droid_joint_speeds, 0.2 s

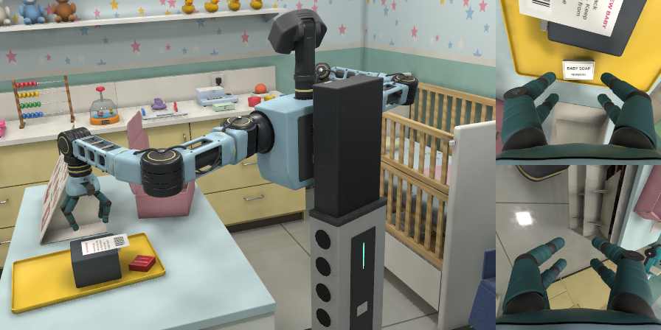R joints 78 95 -66 121 -62 77 135, 395 -300 994, 18 47 -86, 29 81 50, 37, tips 19 -27 131, 19 27 131, -19 27 131, -19 -27 131. L joints 98 109 -91 99 -92 97 72, 300 588 925, 0 0 -100, 12 99 0, 63, tips 19 39 131, 19 -40 131, -19 -39 131, -19 39 131. Torso joints 632. Base. Camera -950 1014 1481, 74 -59 -32, -63 -77 -5

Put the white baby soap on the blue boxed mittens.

[0.00, 0.00, 0.00, 0.00, 0.00, 0.00, 0.00, 0.67, 0.000, 0.000, 0.000, 0.000, 0.000, 0.000, 0.000, 0.000, 0.000, 0.000, 0.000, 0.000, -0.13, -0.03, -0.26, -0.10, -0.01, -0.40, -0.06, 0.28, 0.000, 0.035, 0.000, 0.000, -0.029, 0.000, 0.000, -0.034, 0.000, 0.000, 0.034, 0.000, 0.000, 0.000, 0.000, 0.00]
